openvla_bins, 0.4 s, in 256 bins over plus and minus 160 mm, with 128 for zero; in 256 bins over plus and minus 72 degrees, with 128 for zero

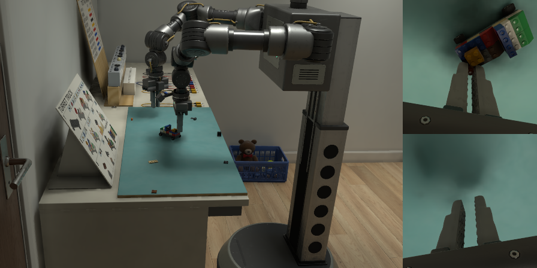R -207 -133 1962, -4 93 36, 76 -20 62, 14. L -86 -23 1735, -4 93 36, -15 -36 92, 7. Base. Camera 668, 4 -93 -36

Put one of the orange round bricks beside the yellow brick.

128 128 128 128 128 128 32 128 128 128 128 128 128 51 128 128 128
